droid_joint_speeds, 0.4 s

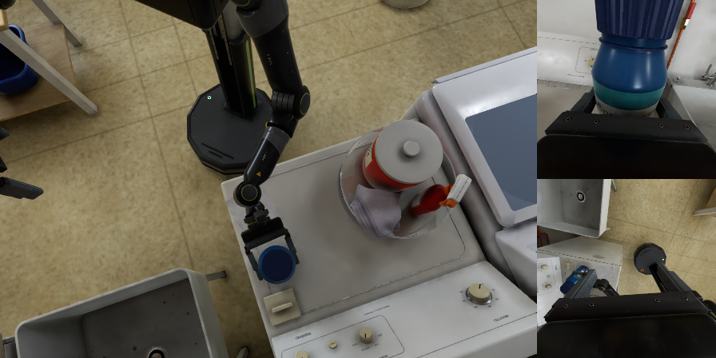R joints 117 -9 7 26 -115 -119, 607 89 543, -1 -1 -100, -46 -89 1, 110. L joints 7 23 85 -52 -50 79, 570 538 131, 64 75 -18, 76 -65 0, 93. Torso joints 916. Camera 565 525 1049, -21 -12 -97, -44 90 -2

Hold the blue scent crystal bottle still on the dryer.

[0.00, 0.00, 0.01, 0.00, -0.01, 0.00, 0.00, 0.01, 0.02, 0.34, 0.20, -0.20, -0.34, 0.25, 0.000]
